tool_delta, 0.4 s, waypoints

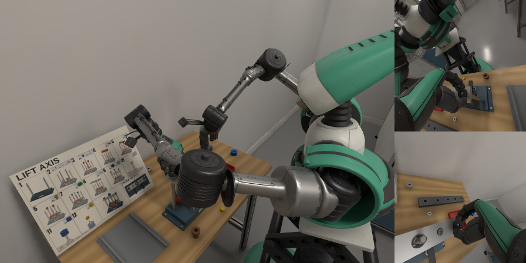R 37 515 729, 1 100 0, -8 0 100, 20, tips 15 29 124, 24 64 125, 6 64 125, -10 43 56, -22 42 51. L -81 514 586, 0 100 1, -98 0 18, 20, tips 14 -29 124, 24 -64 125, 6 -65 125, -10 -43 56, -22 -41 51. Base. Camera 1498, 1 51 86, 100 -1 0

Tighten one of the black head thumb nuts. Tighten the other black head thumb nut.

R500500498500500435505t499498500i500503500m500503500r500500500l500500500 L500500500500499444505t500503500i500498500m500498500r500500500l501501501 B500500500
